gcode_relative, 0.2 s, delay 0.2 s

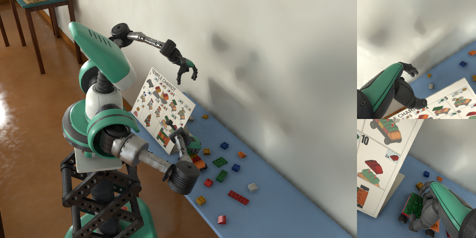R 410 -27 61, -7 16 -98, 96 28 -2, 36, tips 15 12 112, 15 81 111, 6 45 62, -10 43 56, -22 42 51. L 459 199 332, -1 0 -100, -95 -31 1, 73, tips 15 -3 124, 24 -91 125, 7 -91 125, -10 -41 66, -22 -40 59. Base. Camera -26 -1215 1285, 24 74 -63, 96 -28 3

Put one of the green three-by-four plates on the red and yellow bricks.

T1 G91 G1 X-0.2 Y-0.3 Z-11.5 A0.0 B0.0 C0.0 S21.6
T2 G91 G1 X0.0 Y0.0 Z0.0 A0.0 B0.0 C0.0 S72.9
